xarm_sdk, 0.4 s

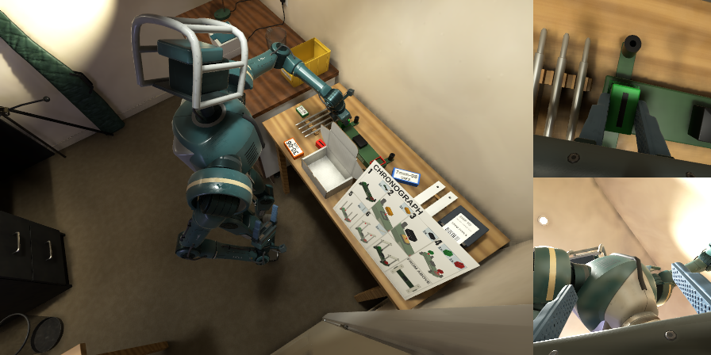R 147 -188 1000, 23 53 82, 46 68 -57, 110. L 516 314 893, 35 16 -92, 44 -90 1, 29. Base. Camera 260 -511 1896, -11 47 -87, 99 -1 -13
right.set_servo_cartesian([146.9, -187.8, 1000.3, -34.7, -5.0, -30.9])
right.set_gripper_position(850)
left.set_servo_cartesian([515.9, 313.6, 893.3, 179.4, -22.8, 26.4])
left.set_gripper_position(222)
base.move(0.0, 0.0, 0.0)

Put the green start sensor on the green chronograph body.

right.set_servo_cartesian([148.0, -187.6, 1000.4, -34.7, -5.0, -30.9])
left.set_servo_cartesian([515.5, 312.8, 879.3, 179.5, -22.2, 26.2])
left.set_gripper_position(3)
base.move(0.2, 0.0, 0.0)
